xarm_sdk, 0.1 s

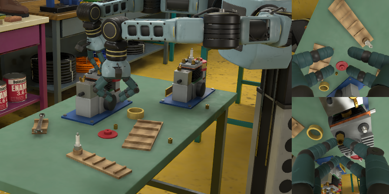R 524 -241 188, -25 -14 -96, 48 -88 0, 8, tips 19 -12 131, 19 12 131, -19 6 128, -19 -7 128. L 545 180 191, 0 0 -100, 100 -10 0, 19, tips 19 18 109, 19 -18 109, -19 -18 109, -19 18 109. Base. Camera 764 1458 648, -22 -92 -32, -97 22 3
right.set_servo_cartesian([524.4, -241.4, 188.0, -179.9, 16.8, 28.9])
right.set_gripper_position(62)
right.move_thumb(18.5, -12.2, 130.7)
right.move_index(18.6, 12.1, 131.0)
right.move_middle(-18.6, 5.9, 128.0)
right.move_ring(-18.6, -6.6, 127.8)
left.set_servo_cartesian([545.4, 179.7, 190.8, 179.9, 0.0, 84.5])
left.set_gripper_position(148)
left.move_thumb(18.6, 18.1, 108.6)
left.move_index(18.6, -17.6, 108.5)
left.move_middle(-18.6, -18.0, 109.0)
left.move_ring(-18.6, 17.8, 108.7)
base.move(0.0, 0.0, 0.0)

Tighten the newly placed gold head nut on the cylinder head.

right.set_servo_cartesian([521.6, -230.7, 188.2, -180.2, 16.8, -8.6])
right.set_gripper_position(0)
right.move_thumb(18.6, -5.4, 127.1)
right.move_index(18.6, 0.2, 125.3)
right.move_middle(-18.6, 1.3, 125.5)
right.move_ring(-18.6, -2.0, 125.6)
left.set_servo_cartesian([545.2, 179.5, 191.1, 179.9, 0.0, 84.5])
left.set_gripper_position(145)
left.move_thumb(18.6, 18.1, 108.5)
left.move_index(18.6, -17.7, 108.4)
left.move_middle(-18.6, -17.6, 108.8)
left.move_ring(-18.6, 17.4, 108.6)
base.move(-0.1, 0.1, 0.0)
